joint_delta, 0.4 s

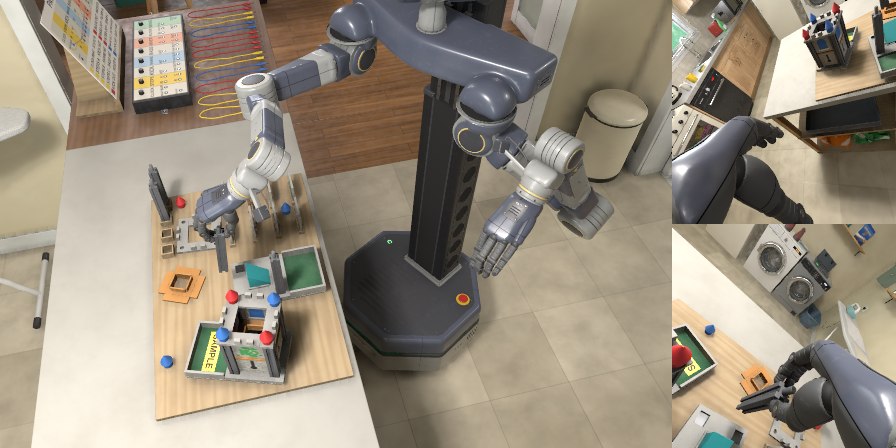R joints -2 94 -76 52 41 -100 73, 648 -36 250, 3 -13 -99, 86 -49 9, 17, tips 15 31 124, 23 63 125, 7 62 125, -10 42 56, -22 42 51. L joints -77 -67 147 121 91 -113 5, 275 412 279, 0 0 -100, -100 0 0, 96, tips 15 12 123, 21 -106 124, 4 -106 125, -13 -107 122, -28 -104 102. Torso joints 543. Base. Camera 970 745 1219, -41 -49 -77, -74 67 -3

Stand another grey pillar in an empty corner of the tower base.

R407485475424480512531485t501512496i499496499m500493497r500500500l500500500 L501506496504496501498500 T503
